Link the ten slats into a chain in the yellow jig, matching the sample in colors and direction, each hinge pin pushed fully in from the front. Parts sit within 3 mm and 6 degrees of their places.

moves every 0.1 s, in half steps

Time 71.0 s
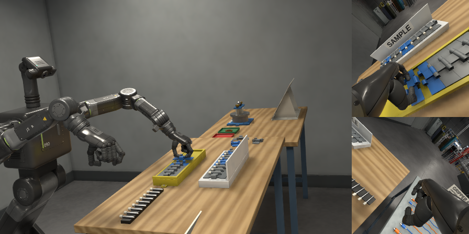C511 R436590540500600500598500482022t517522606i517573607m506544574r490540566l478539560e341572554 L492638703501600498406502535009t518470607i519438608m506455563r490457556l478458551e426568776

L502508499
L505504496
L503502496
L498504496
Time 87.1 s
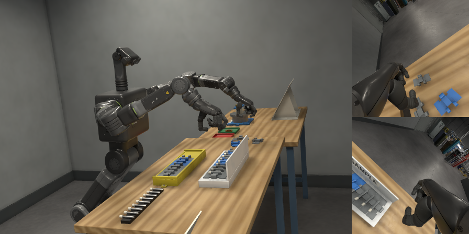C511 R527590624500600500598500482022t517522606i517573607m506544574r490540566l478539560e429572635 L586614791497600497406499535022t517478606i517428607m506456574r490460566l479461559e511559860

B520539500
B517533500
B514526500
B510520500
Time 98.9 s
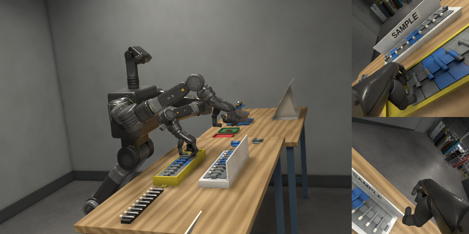C511 R540590635500600500598500482022t517522606i517573607m506544574r490540566l478539560e445572649 L498640717498600499407499536010t517471607i518437608m506455562r490457556l478458551e526589788

Lt500503500i500498500
Lt500503500i500497500
Lt500505500i500494500m500501502r500501501l500501501
Li499495500m500501506r500501502
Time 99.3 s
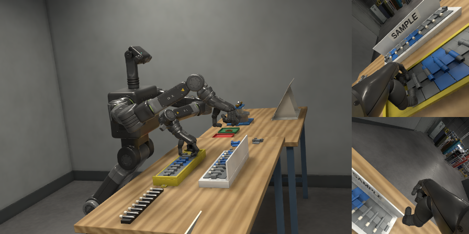C511 R540590635500600500598500482022t517522606i517573607m506544574r490540566l478539560e445572649 L499640716498600499407499537017t517476607i518433608m506456563r490458556l478459551e526589788

L499498503t499502500r500502506l501502505
Lt499499499m500500506r500501504l501501504
L499484503t500500499i500498500m500500506l501502504
L499460503i499498500r500502503l501501503
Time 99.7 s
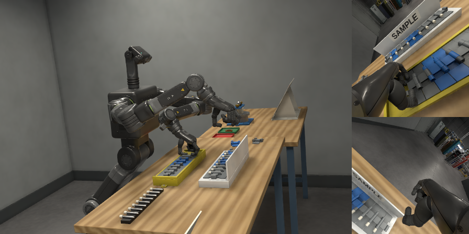C511 R540590635500600500598500482022t517522606i517573607m506544574r490540566l478539560e445572649 L499639716498600499407499537018t517476606i517430608m506456572r490459561l479461556e526588788

L512438516500490500500t500503500i499497500m500500503r500502503e509464505
L534426539500472500500r500501503l500500502e517436516
L560438566500450500500m500500501r500500502e525420534
L579468586500436500500e528422549
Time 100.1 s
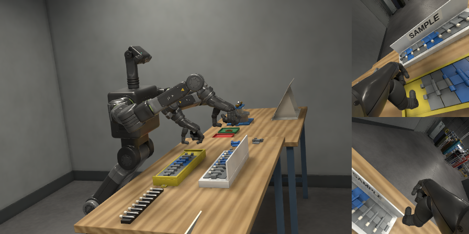C511 R540590635500600500598500482022t517522606i517573607m506544574r490540566l478539560e445572649 L507627725499600498401499514022t517479606i517428608m506456574r490461565l479462559e529577792

L593490597502426499500r500499501l500499501e526420559
L594498599502424499500r500499501e516412557
Re500498500 L594498599502424499500e507406556
L595498601503422501500e508436558
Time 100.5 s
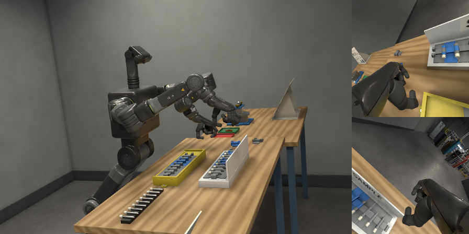C511 R540590635500600500598500482022t517522606i517573607m506544574r490540566l478539560e445572649 L527626745500600498407499462022t517479606i517428608m506456574r490460566l479461559e533560804

L597496600503422501500e513472565
L594498599503424501500e511482559
L595500601502424499500e503470554
L594498599502424499500e497460546
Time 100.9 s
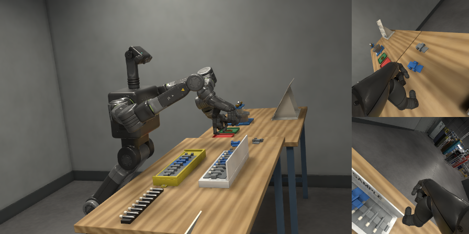C511 R540590635500600500598500482022t517522606i517573607m506544574r490540566l478539560e445572649 L547627765500600499440499420022t517479606i517428608m506456574r490460566l479461560e535554817

L590506596502426499500e498476538
L589520593500430500500e506504535
L572538576500444500500
L543554548500464500500
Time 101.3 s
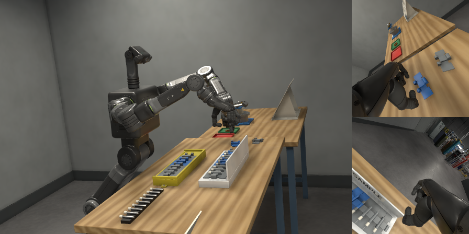C511 R540590635500600500598500482022t517522606i517573607m506544574r490540566l478539560e445572649 L563632781500600499481499402022t517479606i517428608m506456574r490460566l479461560e536553825

L517552523502484499500
L503532507
L498510501
L496502502500500500500
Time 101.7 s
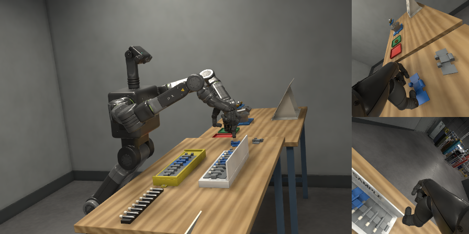C511 R539590635500600500598500482022t517522606i517573607m506544574r490540566l478539560e445572649 L564638782500600500485500401022t517479606i517428608m506456574r490460566l479461560e537558824

hold
hold
L499520503
L501538502
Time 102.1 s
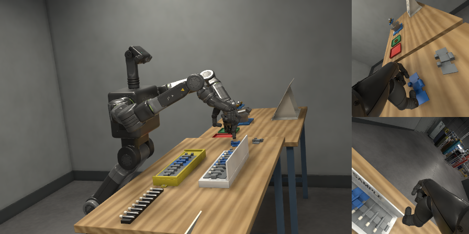C511 R540590635500600500598500482022t517522606i517573607m506544574r490540566l478539560e445572649 L564641782500600500485500401022t517479606i517428608m506456574r490460566l479461560e537559824

L498546501
L501538502t500497500i500503500
L499526503t501495500i501505500
L499514503i501505500
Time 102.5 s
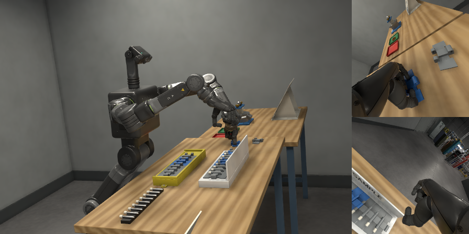C511 R540590635500600500598500482022t517522606i517573607m506544574r490540566l478539560e445572649 L564648782500600500485500401017t517476606i517431608m506456574r490460566l479461560e538564823

Lt500497500i500505500
Lt500498500i500505500
Lt500498500i501505500
Lt500498500i500505500
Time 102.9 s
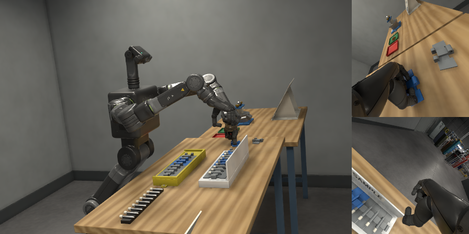C511 R540590635500600500598500482022t517522606i517573607m506544574r490540566l478539560e445572649 L564648782500600500485500401011t517473606i518437607m506456574r490460566l479461560e538565823

Lt500497500i500504501
Lt500499500i500500501
Lt500498499i500502499m500500499
L499502503t501495497i501504497m500500497r500500497l500500497
Lt500493497i501507497l501500497
